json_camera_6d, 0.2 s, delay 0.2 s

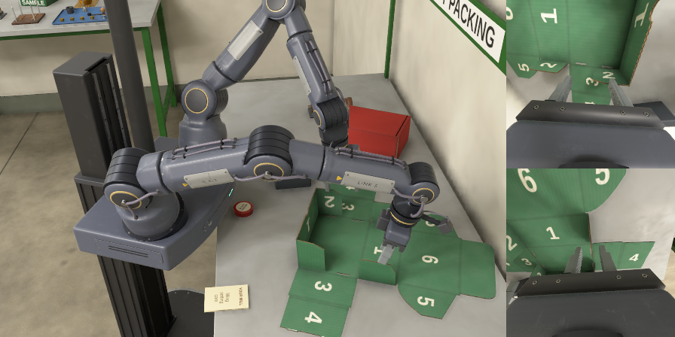R 304 195 1248, -16 74 66, -32 59 -74, 32. L 241 49 1463, 21 84 51, -92 0 39, 70. Base. Camera 986, -6 -83 -56
{"right": {"position": [0.304, 0.195, 1.248], "rotation": [0.934, 0.328, -0.138, -0.317, 0.590, -0.743], "gripper": 0.032}, "left": {"position": [0.241, 0.049, 1.463], "rotation": [-0.323, 0.549, -0.771, -0.923, 0.000, 0.386], "gripper": 0.070}, "base": [0.000, 0.000, 0.000]}

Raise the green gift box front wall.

{"right": {"position": [0.324, 0.212, 1.252], "rotation": [0.942, 0.294, -0.162, -0.314, 0.601, -0.735], "gripper": 0.032}, "left": {"position": [0.241, 0.054, 1.469], "rotation": [-0.320, 0.551, -0.771, -0.920, 0.011, 0.391], "gripper": 0.071}, "base": [0.000, 0.000, 0.000]}
